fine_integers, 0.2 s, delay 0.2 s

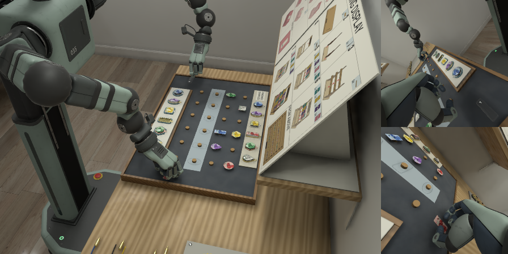R 481 -244 21, 0 0 -100, 97 -25 0, 9, tips 14 24 91, 15 55 92, 5 36 63, -8 33 55. L 455 201 81, 0 0 -100, 5 100 0, 12, tips 15 -22 91, 14 -57 92, 5 -37 62, -8 -34 55. Base. Camera 737 -904 805, -20 73 -65, 97 25 -3
48084,-24353,2112,-24821,-19244,-48,916,1434,2397,9063,1489,5498,9186,536,3649,6254,-819,3341,5508,45455,20104,8089,-726,-31403,-38,1244,1460,-2164,9093,1421,-5672,9190,540,-3664,6185,-834,-3364,5546,0,0,0

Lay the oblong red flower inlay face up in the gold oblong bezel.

48075,-24396,1479,-24818,-19255,-52,711,1423,2555,9026,1489,5503,9182,535,3707,6238,-846,3373,5498,45441,20123,8095,-727,-31404,-35,1253,1466,-2169,9094,1409,-5670,9191,540,-3668,6200,-835,-3357,5488,15,-2,-1
